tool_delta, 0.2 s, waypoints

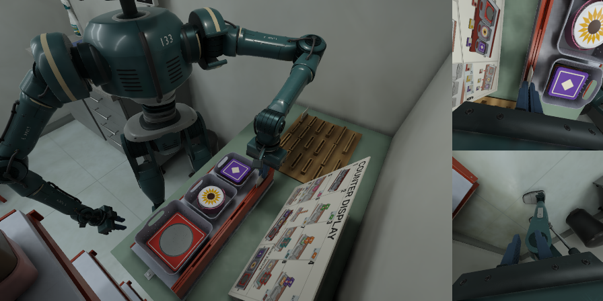R -508 944 473, 33 91 24, -43 -8 90, 30. L 103 570 454, 0 100 -1, -79 0 61, 1. Base. Camera 1509, -2 71 70, 100 3 0

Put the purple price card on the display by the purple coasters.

R500500500 L500500500500501500522 B500500500
